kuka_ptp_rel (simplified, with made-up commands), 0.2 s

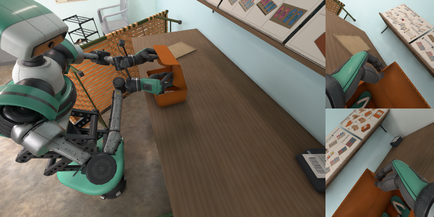R joints 65 36 -58 126 -19 -83 156, 614 -64 975, 85 52 -8, 52 -85 -1, 4, tips 16 34 125, 24 53 126, 6 54 125, -10 43 56, -22 42 51. L joints 61 43 -53 129 -20 -86 156, 612 134 968, 91 -40 -9, -40 -91 0, 3, tips 15 -37 123, 24 -55 126, 6 -56 126, -10 -42 56, -22 -42 51. Torso joints 123. Base. Camera 477 -595 1369, 12 65 -75, 97 -23 -4

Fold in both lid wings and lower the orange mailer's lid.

R: PTP_REL {A1 -0.16, A2 0.09, A3 -0.04, A4 0.12, A5 -0.15, A6 0.01, A7 0.09}
R: GRIP(0.0)
L: PTP_REL {A1 -0.09, A2 -0.37, A3 -0.21, A4 -0.04, A5 -0.61, A6 -0.66, A7 0.10}
L: GRIP(0.2)
